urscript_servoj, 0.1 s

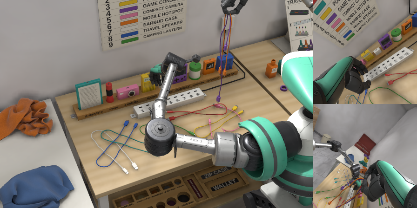R joints 134 11 -76 50 140 -80 -33, 484 86 533, 1 33 -94, 1 94 33, 0, tips 17 40 107, 19 52 108, 6 45 63, -10 43 56, -22 42 51. L joints 108 64 -87 103 71 -70 41, 588 277 195, 0 1 -100, -100 0 0, 24, tips 15 -28 124, 21 -66 126, 4 -67 125, -12 -67 122, -28 -69 109. Torso joints 200. Base. Camera -632 865 1324, 67 -30 -67, -41 -91 1
servoj([2.3442, 0.1984, -1.3288, 0.8675, 2.4403, -1.3901, -0.5788]) # right
rq_move(255) # right
set_thumb([0.017, 0.040, 0.107]) # right
set_index([0.019, 0.052, 0.108]) # right
set_middle([0.006, 0.045, 0.063]) # right
set_ring([-0.010, 0.043, 0.056]) # right
set_little([-0.022, 0.042, 0.051]) # right
servoj([1.8894, 1.1202, -1.5212, 1.7938, 1.2472, -1.2302, 0.7172]) # left
rq_move(192) # left
set_thumb([0.015, -0.028, 0.124]) # left
set_index([0.021, -0.066, 0.126]) # left
set_middle([0.004, -0.067, 0.125]) # left
set_ring([-0.012, -0.067, 0.122]) # left
set_little([-0.028, -0.069, 0.109]) # left
set_torso([0.200])
set_base([0.000, 0.000, 0.0000])

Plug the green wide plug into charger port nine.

servoj([2.3417, 0.2151, -1.3280, 0.8948, 2.4400, -1.3828, -0.5709]) # right
set_thumb([0.020, 0.052, 0.099]) # right
set_index([0.022, 0.041, 0.100]) # right
set_middle([0.006, 0.044, 0.063]) # right
rq_move(191) # left
set_thumb([0.015, -0.027, 0.125]) # left
set_index([0.021, -0.066, 0.125]) # left
set_ring([-0.012, -0.068, 0.122]) # left
set_base([0.000, 0.000, 0.0001])
